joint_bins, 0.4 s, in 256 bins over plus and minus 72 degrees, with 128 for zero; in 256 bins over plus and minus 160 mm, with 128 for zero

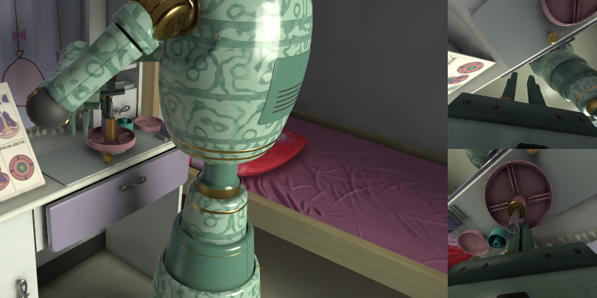R joints 51 3 -64 61 76 -105 102, 485 -28 108, 0 0 -100, 34 94 0, 3. L joints 33 38 -52 114 90 -124 53, 361 187 158, -1 0 -100, -72 -69 1, 22. Torso joints 426. Base. Camera -647 1036 752, 48 -77 -43, -82 -57 11

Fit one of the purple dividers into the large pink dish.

130 124 125 120 127 133 98 0 128 128 128 128 128 128 128 51 128 128 128 128
